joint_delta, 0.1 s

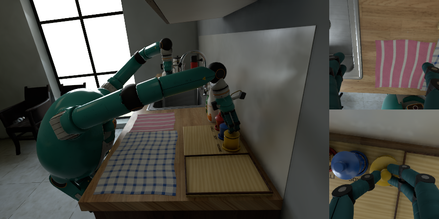R joints 135 41 -106 30 119 -82 95, 743 -206 103, 26 4 -96, 18 -98 1, 9, tips 0 -13 144, 12 13 146, -12 13 147. L joints 152 72 -96 92 -57 101 -39, 489 201 194, 0 0 -100, 0 -100 0, 126, tips 0 75 145, 12 -74 147, -12 -74 147. Torso joints 377. Base. Camera 563 -848 456, -11 92 -37, 99 7 -11

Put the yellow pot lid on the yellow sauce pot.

R497506501517497510509491t500511495i500492497m500490496 L500501500500500500500500 B500500500
